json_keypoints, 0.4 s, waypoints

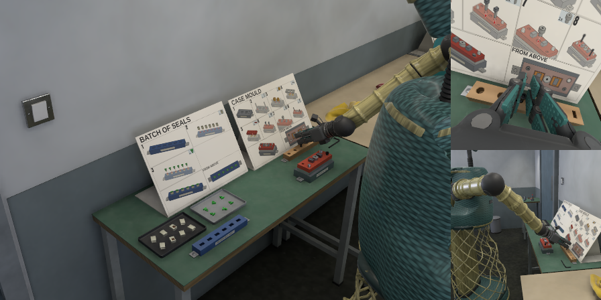R 843 -164 67, 79 29 -55, 35 -94 0, 11. Base. Camera -655 904 1058, 78 -37 -50, -43 -90 0
{"arm": {"points": [749.1, -198.6, 132.6, 837.9, -149.0, 67.0, 848.9, -178.4, 67.2]}, "base": [0.0, 0.0, 0.000]}

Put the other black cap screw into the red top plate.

{"arm": {"points": [748.0, -198.2, 156.4, 838.8, -154.0, 90.8, 845.8, -172.7, 90.9]}}
